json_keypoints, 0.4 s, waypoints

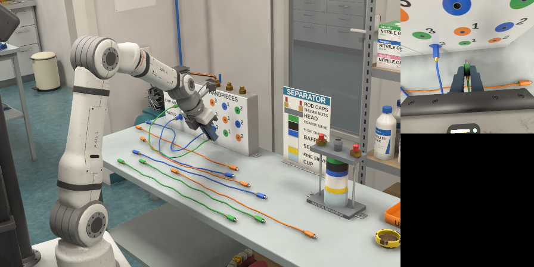R 569 254 65, 49 11 -87, 23 -97 0, 11. Base. Camera -160 -1192 722, 40 84 -37, 89 -45 -6
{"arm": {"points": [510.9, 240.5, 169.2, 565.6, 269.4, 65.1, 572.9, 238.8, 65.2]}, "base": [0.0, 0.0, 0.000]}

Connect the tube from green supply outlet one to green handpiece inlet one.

{"arm": {"points": [516.6, 240.8, 168.6, 572.4, 264.8, 64.6, 577.2, 245.4, 64.6]}, "base": [0.2, 0.0, 0.000]}
